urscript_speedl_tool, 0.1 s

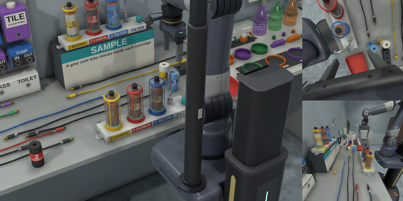R 60 906 1578, 1 100 0, -46 0 89, 83. Base. Camera 1949, -1 58 82, 100 2 0

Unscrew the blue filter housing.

speedl(in_tool([0.118, -0.057, 0.006, -0.07, 0.02, 2.08]), a=5)
rq_move(74)
set_base([0.000, 0.000, 0.00])
